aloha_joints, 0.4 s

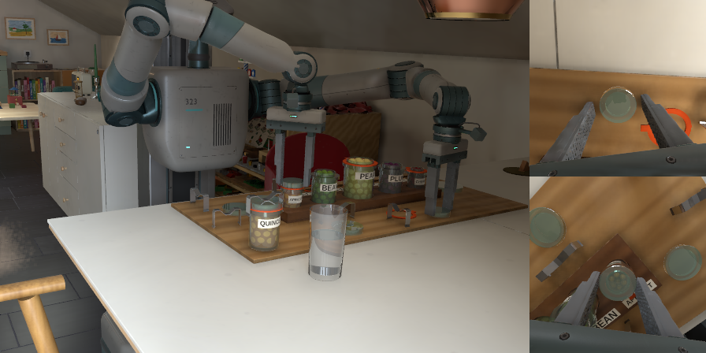R joints 127 8 -120 97 -53 67 120, 556 19 845, 0 0 -100, -76 -65 1, 55. L joints 106 41 -109 76 104 -85 -136, 707 350 777, 0 0 -100, 21 -98 0, 71. Torso joints 461. Base. Camera 1633 -708 1171, -83 50 -24, 51 86 3
[1.851, 0.723, -1.902, 1.324, 1.810, -1.484, -2.369, 0.56, 2.215, 0.143, -2.092, 1.687, -0.929, 1.172, 2.099, 0.43, 0.461, 0.000, 0.000, 0.000]

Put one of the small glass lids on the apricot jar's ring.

[1.846, 0.725, -1.902, 1.330, 1.803, -1.476, -2.365, 0.56, 2.213, 0.142, -2.095, 1.691, -0.936, 1.164, 2.103, 0.35, 0.461, 0.000, 0.000, 0.000]
